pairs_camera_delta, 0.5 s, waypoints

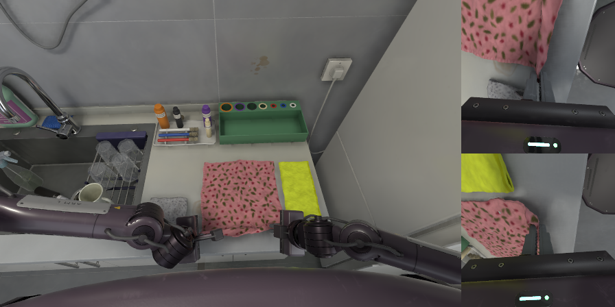R 133 230 675, -31 22 92, -6 97 -25, 3. L -100 242 667, 11 22 97, 10 97 -23, 4. Base. Camera 722, 0 -56 -83

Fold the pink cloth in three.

R: position x=+0 y=+7 z=+1 rotation rx=-0.3 ry=+0.1 rz=-0.1 grip=+2 | L: position x=-1 y=+7 z=+1 rotation rx=-0.7 ry=+0.2 rz=+0.3 grip=+2 | base forward=+0 left=+0 turn_left=+0.0
